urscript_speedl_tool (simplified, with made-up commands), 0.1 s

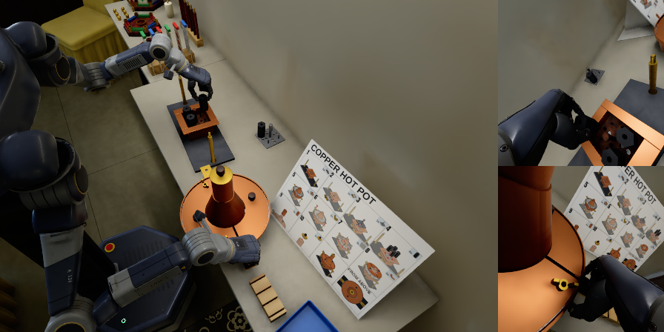R -18 912 379, 2 100 1, 91 -2 41, 37, tips 15 11 124, 15 83 126, 7 43 74, -10 40 66, -22 39 60. L -181 800 959, 0 100 0, -100 0 -5, 13, tips 15 -27 124, 16 -66 125, 7 -44 66, -10 -41 59, -21 -40 53. Base. Camera 1741, 0 79 62, 100 1 0

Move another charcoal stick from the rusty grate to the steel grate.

right: speedl(in_tool([0.000, 0.000, 0.000, 0.00, 0.00, 0.00]), a=5)
right: rq_move(158)
right: set_thumb([0.000, 0.000, 0.000])
right: set_index([0.000, 0.000, 0.000])
right: set_middle([0.000, 0.000, 0.000])
right: set_ring([0.000, 0.000, 0.000])
right: set_little([0.000, 0.000, 0.000])
left: speedl(in_tool([0.090, -0.209, 0.000, 0.00, 0.00, 0.00]), a=5)
left: rq_move(254)
left: set_thumb([0.000, 0.000, 0.000])
left: set_index([0.000, 0.000, 0.000])
left: set_middle([0.000, 0.000, 0.000])
left: set_ring([0.000, 0.000, 0.000])
left: set_little([0.000, 0.000, 0.000])
set_base([0.000, 0.000, 0.00])
